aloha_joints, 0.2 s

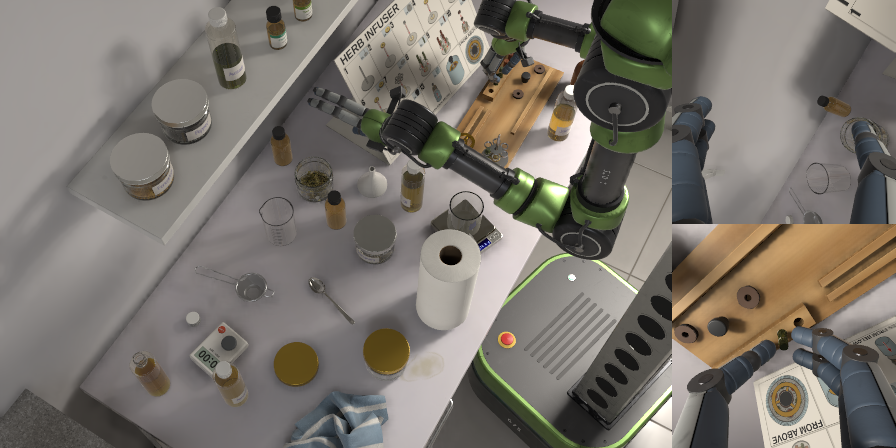R joints -19 12 73 -31 -102 -58, 508 -128 79, 6 6 -100, 24 97 7, 15, tips 0 -16 145, 12 16 147, -12 15 146. L joints 22 -10 122 21 -84 4, 550 335 305, 92 14 -36, -27 -43 -86, 126, tips 0 75 145, 12 -74 147, -12 -74 147. Torso joints 751. Base. Camera -200 951 1588, 39 -30 -87, -68 -74 -5
[0.382, -0.183, 2.123, 0.369, -1.463, 0.061, 1.00, 0.000, 0.075, 0.145, 0.012, -0.074, 0.147, -0.012, -0.074, 0.147, -0.329, 0.215, 1.268, -0.550, -1.789, -1.017, 0.12, 0.000, -0.016, 0.145, 0.012, 0.016, 0.147, -0.012, 0.015, 0.146, 0.751, 0.000, 0.000, 0.000]

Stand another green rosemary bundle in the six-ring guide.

[0.382, -0.183, 2.123, 0.369, -1.463, 0.061, 1.00, 0.000, 0.075, 0.145, 0.012, -0.074, 0.147, -0.012, -0.074, 0.147, -0.330, 0.225, 1.221, -0.546, -1.756, -0.997, 0.12, 0.000, -0.016, 0.145, 0.012, 0.015, 0.147, -0.012, 0.015, 0.146, 0.751, 0.000, 0.000, 0.000]
